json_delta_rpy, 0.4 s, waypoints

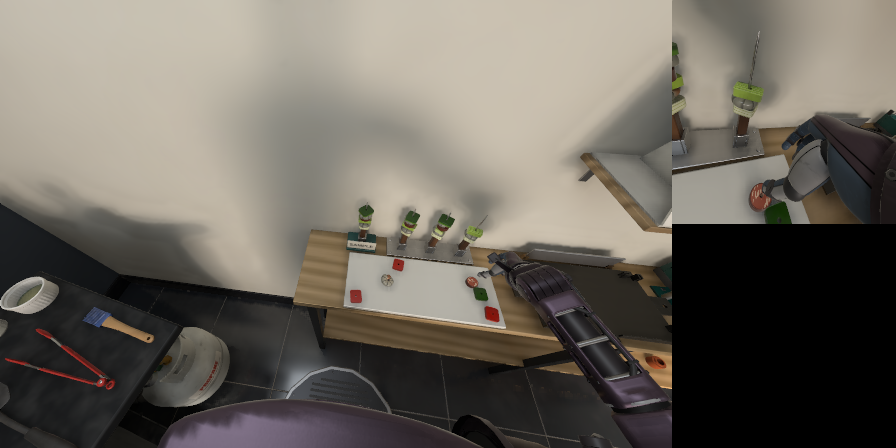R 470 -361 84, 24 24 -94, 76 -65 2, 29, tips 13 10 104, 13 68 105, 6 36 62, -9 34 53, -18 34 48. Base. Head 8 52. Camera 125 7 649, 61 9 -79, 14 -99 0

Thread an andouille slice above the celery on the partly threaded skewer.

{"arm": {"position": {"x": -31.9, "y": 1.3, "z": -24.3}, "rotation": {"roll": 0.2, "pitch": 0.0, "yaw": -9.6}, "thumb": {"thumb_x": 0.1, "thumb_y": -0.2, "thumb_z": 0.0}, "index": {"index_x": 0.0, "index_y": -0.3, "index_z": 0.0}, "middle": {"middle_x": 0.0, "middle_y": -0.1, "middle_z": 0.4}, "ring": {"ring_x": 0.0, "ring_y": -0.1, "ring_z": 2.1}, "little": {"little_x": 0.8, "little_y": -0.1, "little_z": 0.2}}, "base": {"forward": -0.2, "left": -0.1, "turn_left": 0.0}}
